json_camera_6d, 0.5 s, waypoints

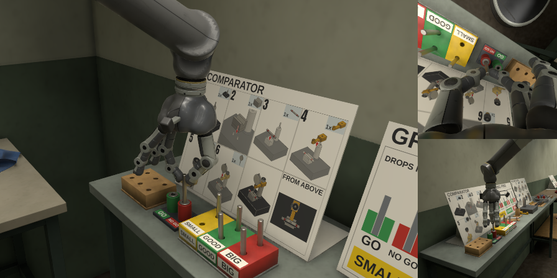R -50 72 841, -8 92 38, -90 -23 38, 4, tips 0 -15 176, 30 95 176, 0 13 178, -30 95 176. Camera 481, 1 -93 -36
{"arm": {"position": [-0.050, 0.072, 0.841], "rotation": [-0.434, 0.306, -0.847, -0.897, -0.231, 0.376], "gripper": 0.004, "thumb": [0.000, -0.015, 0.176], "index": [0.030, 0.095, 0.176], "middle": [0.000, 0.013, 0.178], "ring": [-0.030, 0.095, 0.176]}}

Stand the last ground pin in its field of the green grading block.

{"arm": {"position": [-0.033, 0.045, 0.800], "rotation": [-0.434, 0.311, -0.846, -0.898, -0.232, 0.375], "gripper": 0.000, "thumb": [0.000, -0.007, 0.173], "index": [0.030, 0.095, 0.176], "middle": [0.000, 0.002, 0.173], "ring": [-0.030, 0.096, 0.175]}}
